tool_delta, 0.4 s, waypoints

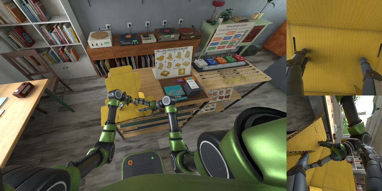R -36 642 369, -98 15 10, -15 -99 1, 126, tips 0 -75 146, 12 74 147, -12 74 147. L -134 757 429, -3 100 9, 97 1 25, 126, tips 0 75 146, 12 -74 147, -12 -74 146. Base. Head -10 54. Camera 774, 0 81 59, 100 0 0

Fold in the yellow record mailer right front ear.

R482499479499494501499t500501500i500500500m500500500 L497501508500500501491t500496501m500513504 B500500500
